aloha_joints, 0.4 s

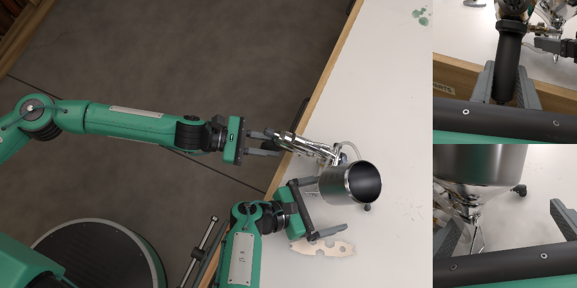R joints -12 126 -16 120 23 -63 -60, 547 -642 934, 63 -71 -30, -72 -69 11, 110. L joints 87 -23 -95 50 -125 2 31, 619 -473 931, 30 -95 -11, -95 -30 -9, 26. Torso joints 445. Camera 296 -565 1926, 26 21 -94, 44 -89 -8
[1.521, -0.410, -1.658, 0.868, -2.184, 0.034, 0.533, 0.23, -0.203, 2.206, -0.272, 2.094, 0.405, -1.093, -1.045, 1.00, 0.445]

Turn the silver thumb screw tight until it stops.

[1.527, -0.382, -1.661, 0.904, -2.187, 0.038, 0.530, 0.00, -0.239, 2.221, -0.247, 2.070, 0.452, -1.134, -1.049, 1.00, 0.445]
